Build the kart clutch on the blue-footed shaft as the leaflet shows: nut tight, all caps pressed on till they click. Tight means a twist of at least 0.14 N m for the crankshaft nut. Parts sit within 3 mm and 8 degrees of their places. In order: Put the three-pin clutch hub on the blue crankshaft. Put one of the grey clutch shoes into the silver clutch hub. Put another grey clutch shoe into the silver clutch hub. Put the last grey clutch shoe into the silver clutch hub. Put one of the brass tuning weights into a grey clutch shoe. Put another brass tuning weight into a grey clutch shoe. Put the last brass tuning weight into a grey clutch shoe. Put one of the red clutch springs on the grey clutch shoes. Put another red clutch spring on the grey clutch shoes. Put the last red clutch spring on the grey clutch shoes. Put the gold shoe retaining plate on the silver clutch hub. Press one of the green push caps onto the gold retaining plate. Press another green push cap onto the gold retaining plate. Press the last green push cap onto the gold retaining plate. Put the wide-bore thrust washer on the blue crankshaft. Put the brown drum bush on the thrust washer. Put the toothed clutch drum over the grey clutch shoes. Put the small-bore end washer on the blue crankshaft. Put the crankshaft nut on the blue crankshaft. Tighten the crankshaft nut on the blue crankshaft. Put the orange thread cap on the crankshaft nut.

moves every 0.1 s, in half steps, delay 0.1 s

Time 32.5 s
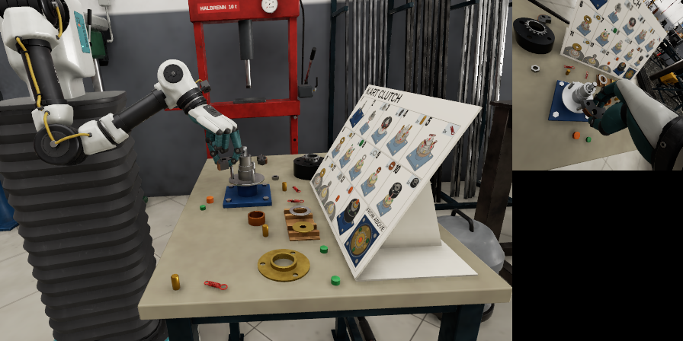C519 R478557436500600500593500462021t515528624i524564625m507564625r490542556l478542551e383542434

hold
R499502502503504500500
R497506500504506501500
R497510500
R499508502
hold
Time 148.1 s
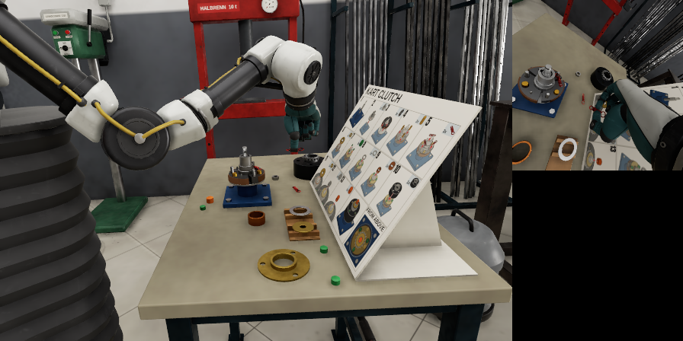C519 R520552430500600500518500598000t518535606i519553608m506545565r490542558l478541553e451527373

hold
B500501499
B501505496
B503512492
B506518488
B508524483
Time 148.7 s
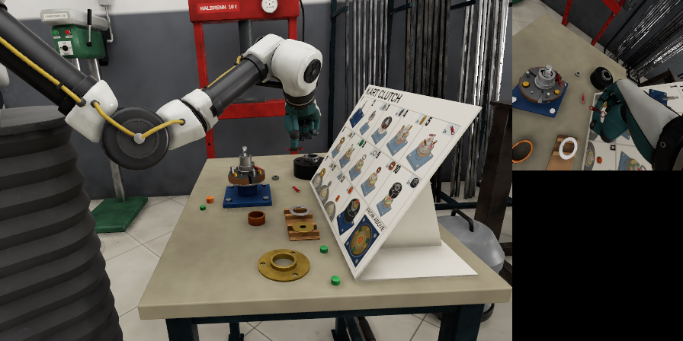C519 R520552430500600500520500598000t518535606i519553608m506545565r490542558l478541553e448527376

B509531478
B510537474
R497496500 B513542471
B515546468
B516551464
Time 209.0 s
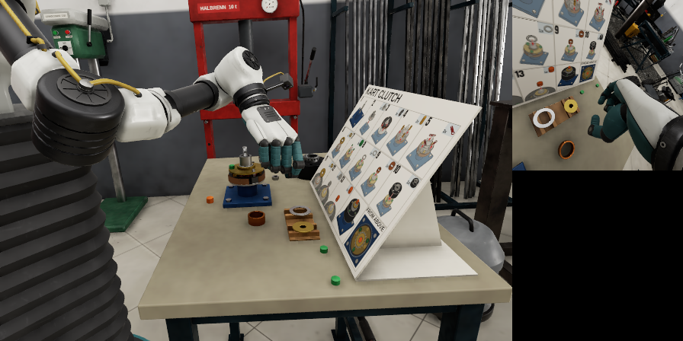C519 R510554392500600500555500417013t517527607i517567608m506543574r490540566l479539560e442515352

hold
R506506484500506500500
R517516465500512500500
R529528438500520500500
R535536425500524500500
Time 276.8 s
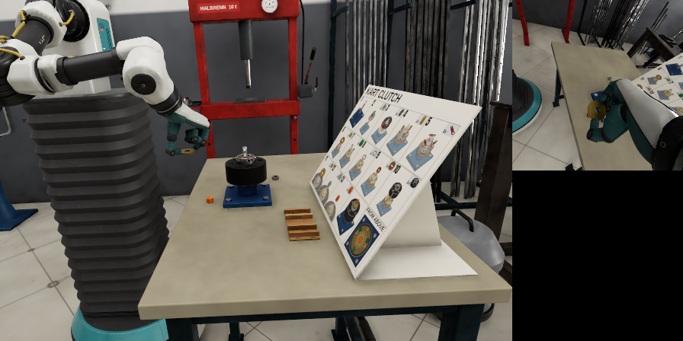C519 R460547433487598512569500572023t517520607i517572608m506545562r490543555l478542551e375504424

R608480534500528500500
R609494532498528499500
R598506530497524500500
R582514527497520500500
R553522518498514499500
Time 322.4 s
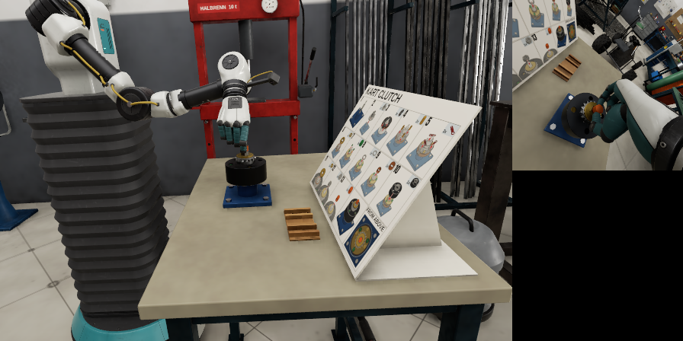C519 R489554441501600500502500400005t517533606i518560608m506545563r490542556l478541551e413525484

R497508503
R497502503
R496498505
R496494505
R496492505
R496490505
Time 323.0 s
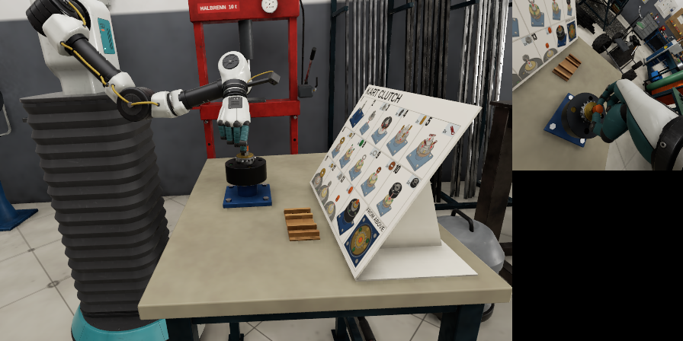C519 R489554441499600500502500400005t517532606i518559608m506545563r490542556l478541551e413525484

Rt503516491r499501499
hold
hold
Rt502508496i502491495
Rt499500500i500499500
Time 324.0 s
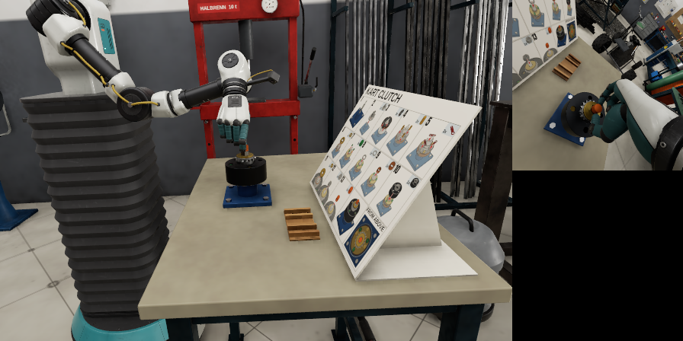C519 R489553441500600500502500400020t517522607i517571608m506544566r490541558l478540552e413525484

Rt500497499i500504499m500500506
Rt500499499i500499500m500500505l501499504
Rm500499505r500500502l501499504
R499486502r500500502l501499504
R499470502r500500502
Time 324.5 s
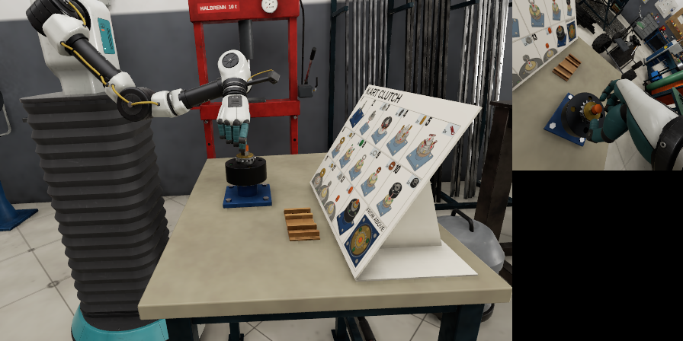C519 R489553441500600500502500400025t517519607i516575607m506543573r490540563l479539558e413525484

R495450496r500500502l500500501
R489440485r500500502
R479442466
R467456443
R458472428
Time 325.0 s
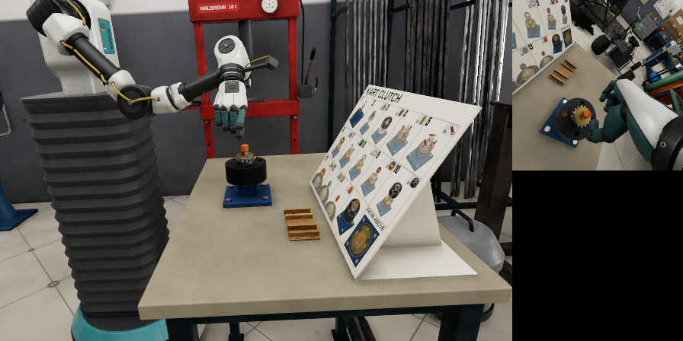C519 R487542437500600500502500400025t517519607i516575607m506543574r490540566l479539560e413524478

R455478423
R459482431
R466482445
R477488465
R489490485
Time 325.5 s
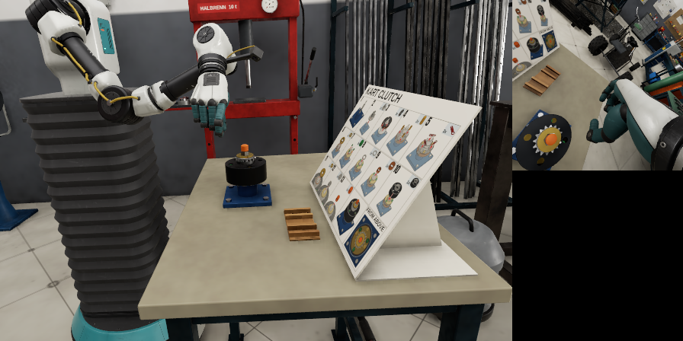C519 R478538420500600500502500400025t517519607i516575607m506543574r490540566l479539560e407524464

hold
hold
hold
hold
hold
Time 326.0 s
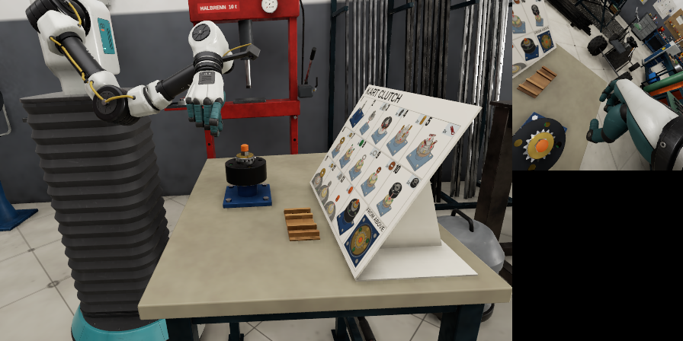C519 R477538419500600500502500400025t517519607i516575607m506543574r490540566l479539560e406524464

hold
hold
hold
hold
hold
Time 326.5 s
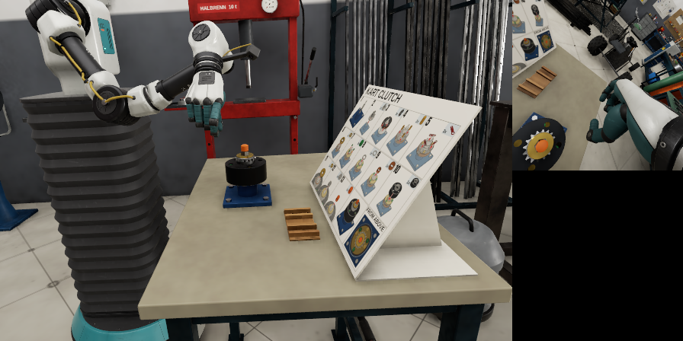C519 R477538419500600500502500400025t517519607i516575607m506543574r490540566l479539560e406524464

done
